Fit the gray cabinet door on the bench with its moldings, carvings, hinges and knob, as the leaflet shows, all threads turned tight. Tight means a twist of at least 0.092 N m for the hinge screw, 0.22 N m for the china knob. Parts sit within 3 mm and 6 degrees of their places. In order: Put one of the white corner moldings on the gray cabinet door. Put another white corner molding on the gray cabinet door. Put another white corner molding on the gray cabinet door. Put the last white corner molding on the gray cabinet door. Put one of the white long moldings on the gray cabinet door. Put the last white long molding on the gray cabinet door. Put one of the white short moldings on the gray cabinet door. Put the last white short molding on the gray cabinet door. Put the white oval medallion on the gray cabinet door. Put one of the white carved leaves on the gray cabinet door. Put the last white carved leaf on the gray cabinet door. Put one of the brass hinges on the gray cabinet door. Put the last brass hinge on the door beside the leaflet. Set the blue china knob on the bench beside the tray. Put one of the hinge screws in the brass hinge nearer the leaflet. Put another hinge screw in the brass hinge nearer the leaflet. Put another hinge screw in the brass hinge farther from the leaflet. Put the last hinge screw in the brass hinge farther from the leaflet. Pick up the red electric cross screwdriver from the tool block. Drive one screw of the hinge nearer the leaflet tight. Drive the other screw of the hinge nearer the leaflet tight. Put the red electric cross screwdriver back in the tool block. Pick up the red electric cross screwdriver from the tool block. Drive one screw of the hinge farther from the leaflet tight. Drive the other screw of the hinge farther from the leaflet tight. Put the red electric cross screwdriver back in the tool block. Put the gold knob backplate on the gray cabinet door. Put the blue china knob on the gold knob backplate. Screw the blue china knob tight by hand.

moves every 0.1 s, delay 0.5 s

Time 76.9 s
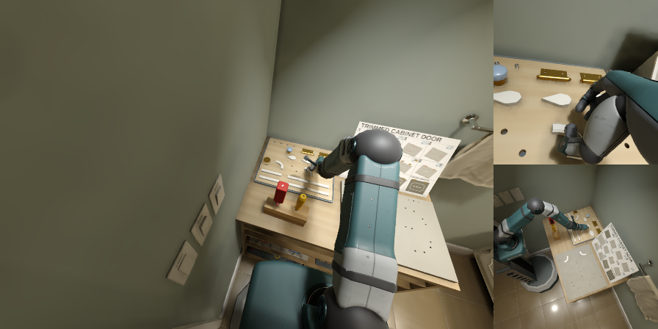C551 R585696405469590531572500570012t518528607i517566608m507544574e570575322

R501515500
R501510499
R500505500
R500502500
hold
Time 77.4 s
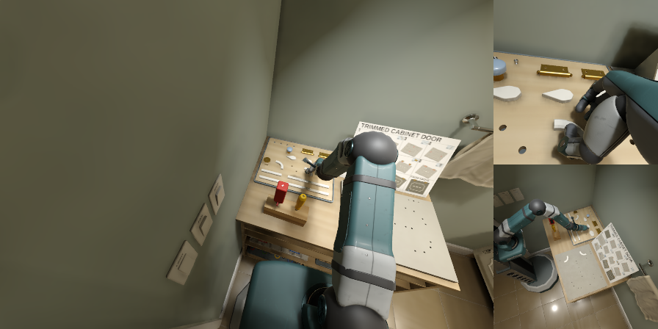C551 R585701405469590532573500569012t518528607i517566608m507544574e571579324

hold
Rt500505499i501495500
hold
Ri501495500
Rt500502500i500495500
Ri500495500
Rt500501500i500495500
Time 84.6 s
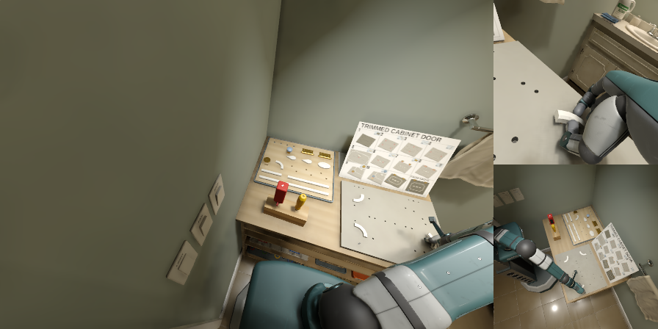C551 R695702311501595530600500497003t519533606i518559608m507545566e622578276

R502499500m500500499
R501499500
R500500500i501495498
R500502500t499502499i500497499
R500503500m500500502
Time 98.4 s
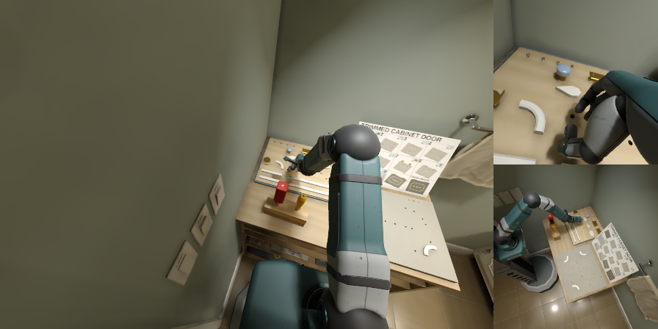C551 R557695407466591523557500582011t517528607i517566608m506543574e558573323

R493500506
hold
hold
hold
R501510500
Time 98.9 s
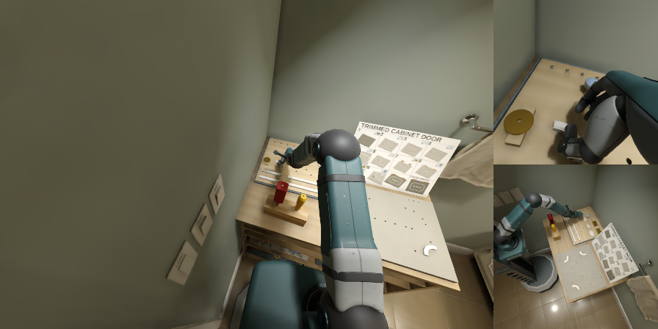C551 R546696418462590523553500585011t517528607i517566608m506543574e552580327

R501519500
R501520500
R500514501
R501509500
R500506500
hold
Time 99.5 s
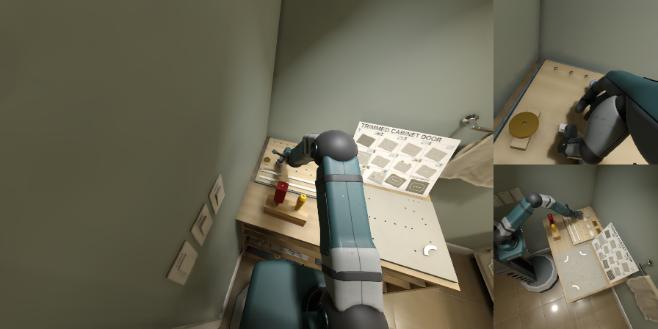C551 R545698419462590523553500585011t517528607i517566608m506543574e551583329

hold
hold
Rt500505500i500495500
hold
hold
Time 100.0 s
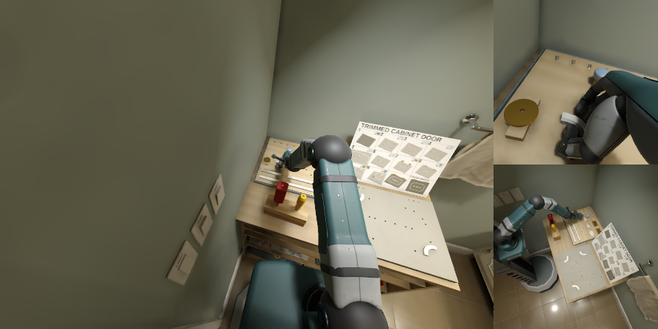C551 R545704419462590523553500585011t517528607i517566608m506543574e551587330

Rt500502500i500495500
Ri500495500
Rt500502500i500495500
Rt500499499i500499499
Rt501502498i501498498m500500498
Rt501504497i501496497m500500497
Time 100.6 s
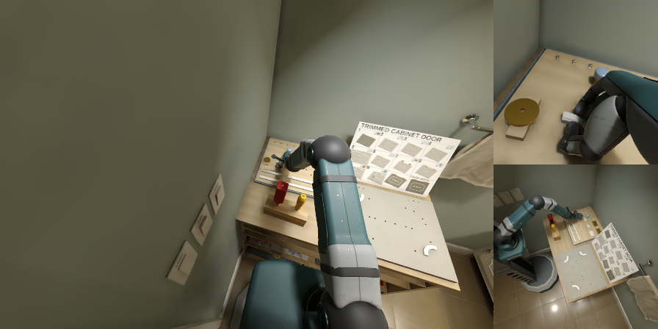C551 R545704419462590523553500585005t517532607i518561608m506543574e551587330

Rm500500497
Rt500505498i500494498m500500497
Rt500505498i501494498m500500497
Rm500500497
Rm500500497
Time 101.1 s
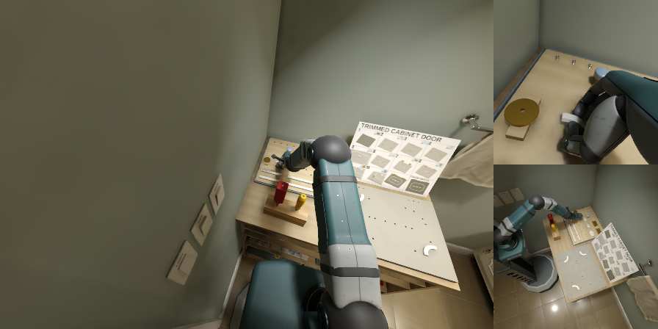C551 R545704419462590523553500585003t518533606i519558608m506543573e551587330

hold
R500498500m500500497
R500495500
R500490500m500500497
R500486499
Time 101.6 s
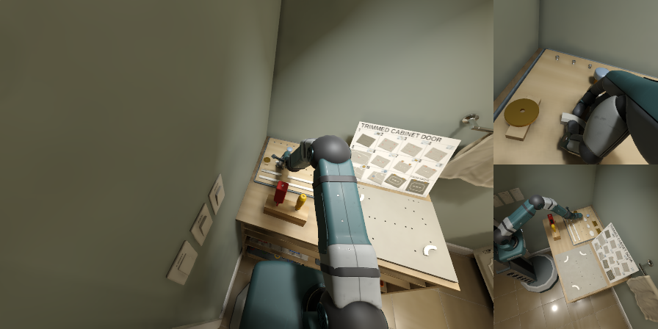C551 R545704419462590523553500585002t518533606i519558608m506543568e551587330

R506483496500501500500
R516482492500503500500i501494497m500501499
R529484485500505500500
R539487478500507500500
R546490474500509500500
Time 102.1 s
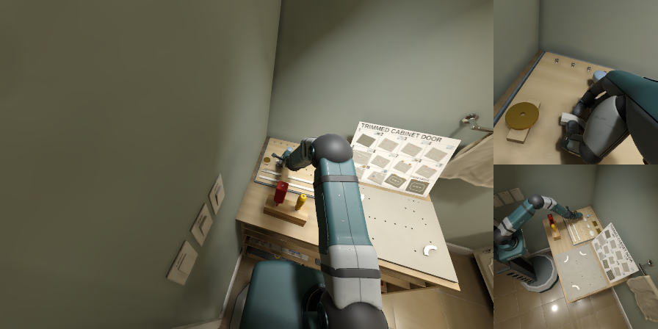C551 R545702419462590523553500585002t518533607i519558608m506543564e551585329

R549492473500509500500
R549493473500510500500
R550495473500510500500
R551496472500510500500
R551497472499510500500
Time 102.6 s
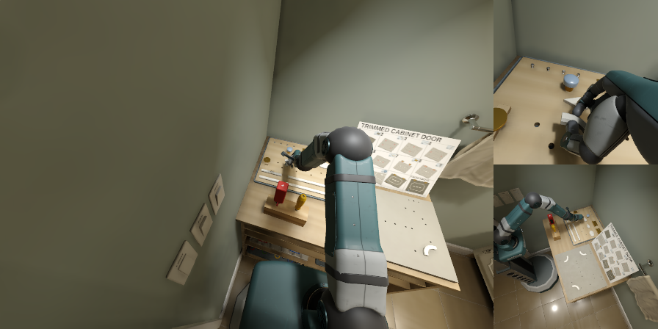C551 R561693410465589527561500579003t518533607i519558608m506544563e559574323

R551497472499510500500
R551497472500510500500
R551498472500511500500
R552498472500511500500
R552499471500511500500
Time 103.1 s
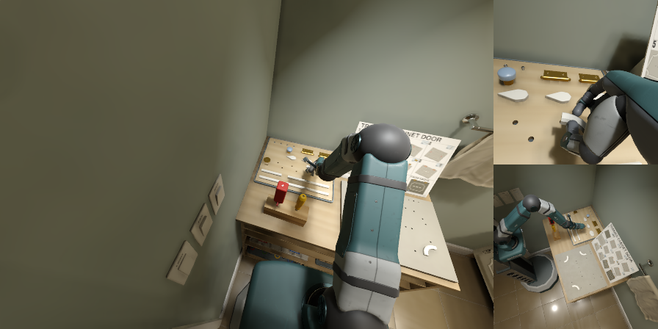C551 R584690398469589533573500568003t518533607i519558608m506544563e568568318

R551500471500511500500
R551500471499511500500
R551500472499511500500
R551500472500511499500
R551501471500511499500
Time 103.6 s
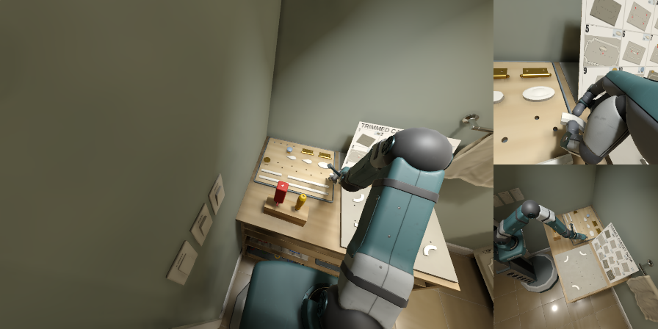C551 R610689383476589538585500552003t518533607i519558608m506544563e580565311

R551501471500510499500
R551501471500510500500
R551501471500510500500
R551502471500510500500
R551503471500510500500
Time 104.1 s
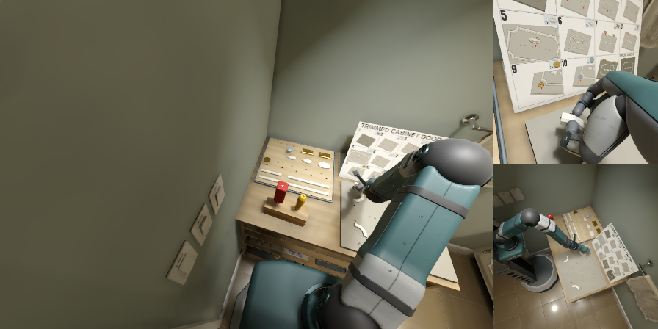C551 R639689368485589542594500533003t518533607i519558608m506544563e594566302

R550504471500510500500
R550504471500509500500
R550505471500509499500
R548506472500508499500
R544507475500507500500
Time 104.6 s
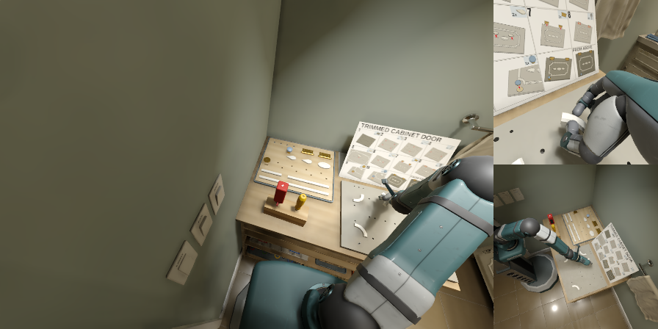C551 R662690355492590544599500516003t518533607i519558608m506544563e603568296

R537507478500506500500
R530508482500505500500
R522509486500504499500
R516510490
R509511493
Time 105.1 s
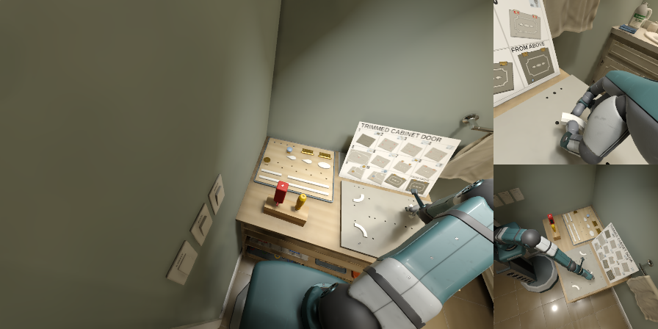C551 R688693341500590544600500501003t518533607i519558608m506544563e614575289

R504510497500501500500
R501509499
R501507500
R500505500
hold
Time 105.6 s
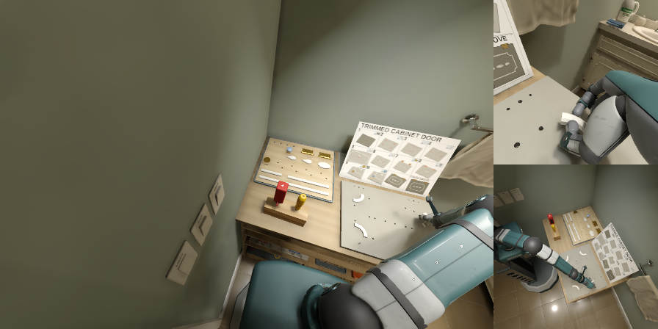C551 R700698334503590544600500494003t518533607i519558608m506544563e620583285

R499502499
hold
hold
R500500500
R501499501
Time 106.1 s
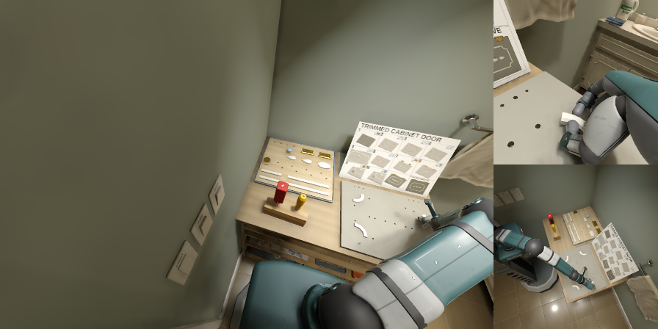C551 R701701334503590544600500493003t518533606i519558608m506544563e622587285

R502499502
R501499503
R500501502t501504498m500501499
R500503501t500502499i500496497m500501500
R500504502m500500501
R501505502m500499502
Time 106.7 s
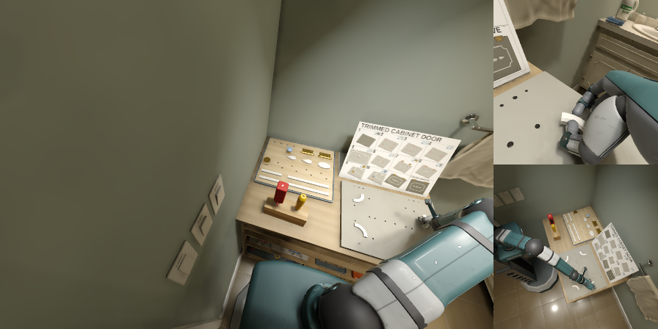C551 R702701334503590544600500493003t518533607i519558608m506544563e622587285

hold
hold
Rt501504498
Rt500505498i501495498m500501499
R500501501500500500500t500504498i501496498
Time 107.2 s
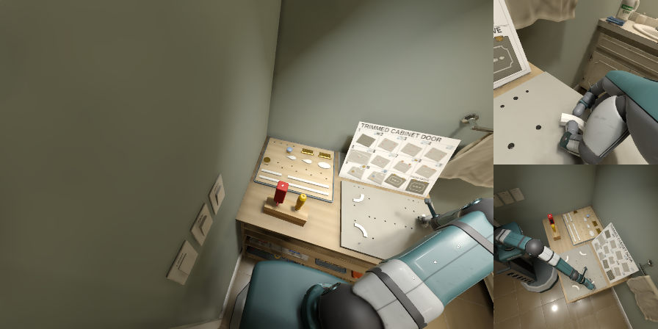C551 R702702335503590544600500493003t518533607i518558608m506545563e622588286

R501500500t500501499i500499499m500500499
Rt500499500i500501500m500499501
Rt500496500i499503500
Rt500494500i499505500
Rt499486501i498517500m500500504
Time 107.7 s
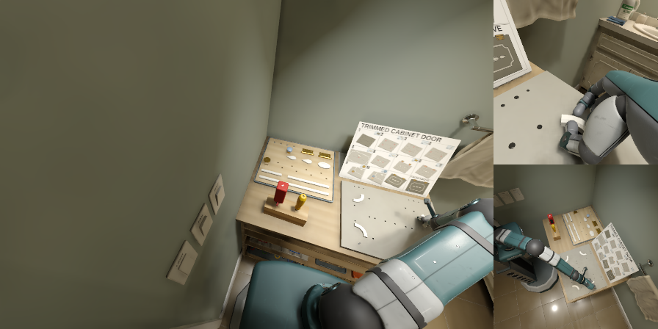C551 R702702335503590544600500493003t518533607i518558608m506544564e622588286

Rt498487500i498517500m500500506
Rt497491500m500500506
Rt499496499m500500506
R499500501
hold
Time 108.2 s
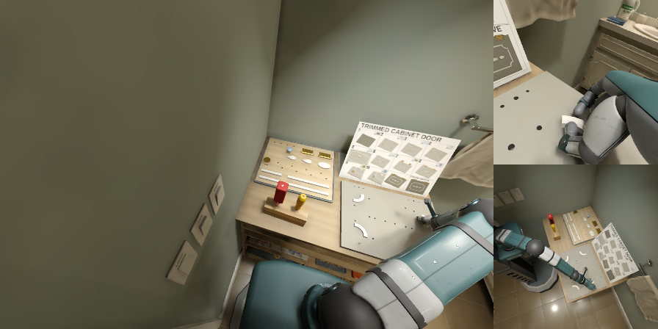C551 R702702335503590544600500493010t518528607i518562608m506544565e622588285

R500499500m500500501
R500497500
R500494500
R500490500
R500484499499499501500
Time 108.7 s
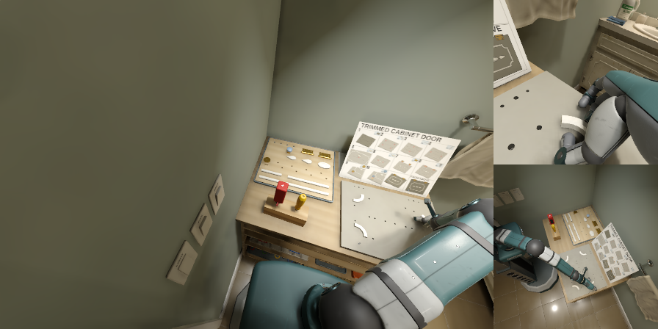C551 R702702335503590544600500493029t516516607i516577608m506544573e622588286

R499481498497499502500
R494482494494497505500
R490486489491495508500
R487490485489494509500
R486494483490494509500
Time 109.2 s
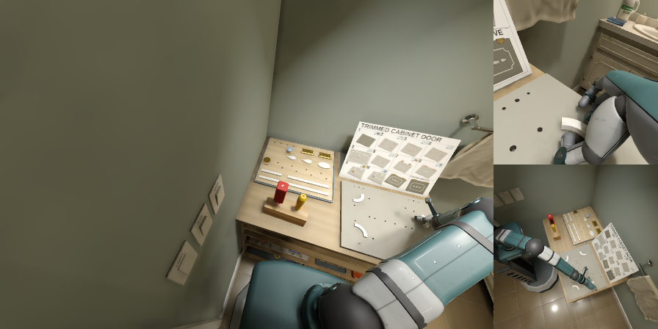C551 R702699335503590544600500493029t516516607i516577608m506544574e621585285

R486499484492496508500
R489502487495498505500
R494503492
R498501497499500501500
hold
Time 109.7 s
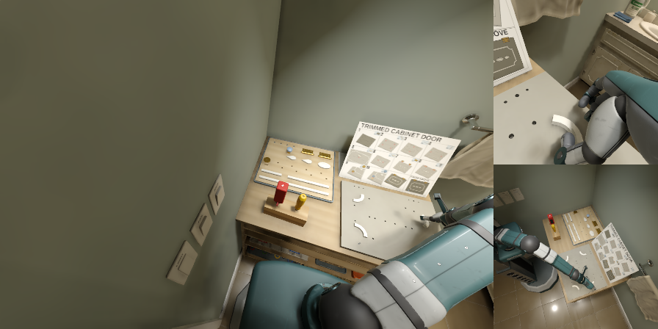C551 R697692329489594531599511500029t516516607i516577608m506544574e618577282

hold
R500502500t499496504i499505506
R501504500t499492512i499512517
R501505500t498488517i500509516
R500506500t499491513
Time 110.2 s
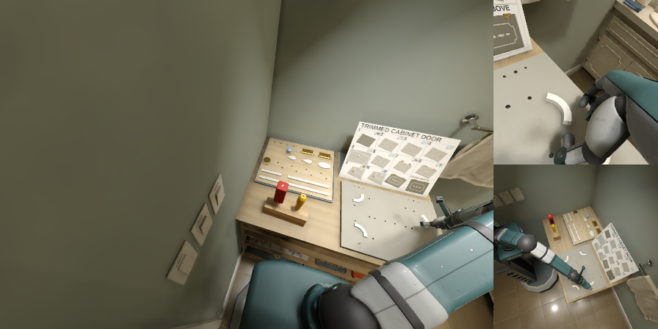C551 R693693324483595525598518502029t516516607i516577608m506544574e618575281

R500506500t501495506i501501502
R499506501i500502500
R498504501502504501500
R495502501505508502500t499500499
R493500502507512503500
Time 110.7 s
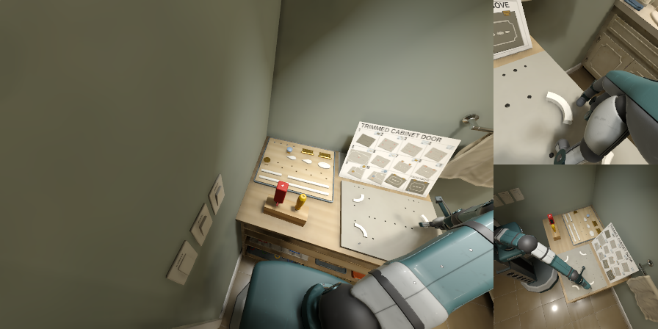C551 R693694324482595525598518502043t515508619i515589623m506544574e618576281

R491499503508514504500
R491499503509516504500t500499500
R491499504509516504500
R492499506509515504500
R492498507508515505500
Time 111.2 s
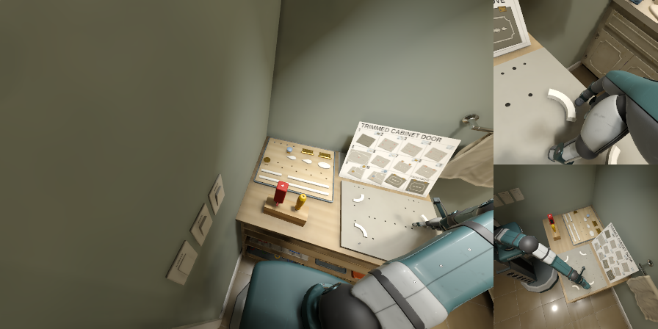C551 R692696325483594530598520495048t516504624i515591625m506544574e618577282

R493498507509515505500
R493498508509516505500
R494499509509516505500
R495498509509515505500
R495498510509515505500
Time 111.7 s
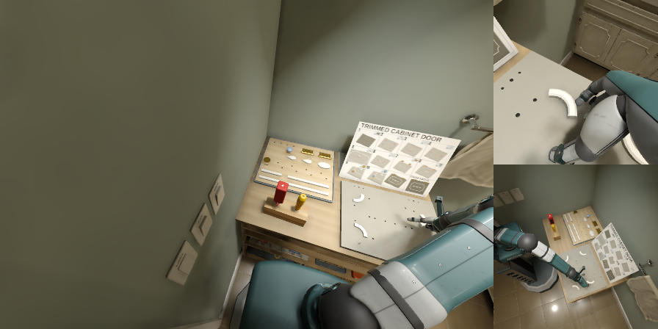C551 R688696328487587547592528474049t515503624i515591625m506544574e617575283

R496498511509515505500
R498498511509515505500
R500498511509515505500
R501498511509515505500
R501499511509515505500
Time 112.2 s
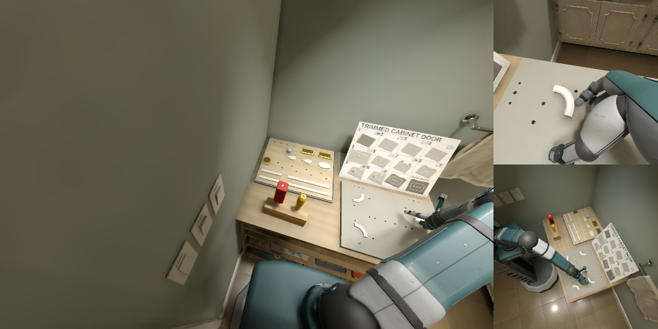C551 R685694333497576565577543454049t515503624i515591625m506544574e615573285

R502499510508515505500
R504498510508515505500
R505498510508515505500
R505498509507514505500
R505499507506512504500
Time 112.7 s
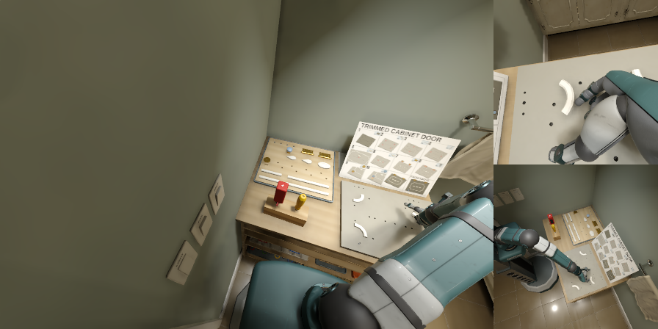C551 R685693339509566575560556443049t515503624i515591625m506544574e614574287

R505499506506510503500
R504499505505509503500
R504499504504508503500
R504499503503507502500
R503500502503506502500
